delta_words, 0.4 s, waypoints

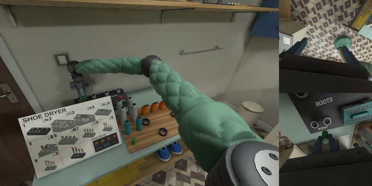R -391 487 693, 9 98 -19, 91 0 42, 21. L -831 121 -110, 0 100 0, 81 0 58, 110. Base. Head -35 33. Camera 660, 0 54 84, 100 -1 0

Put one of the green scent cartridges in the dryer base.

R left 40 down 39 near 5 ccw 1 close 10 L right 1 tipaway 0 B500500500 E500500
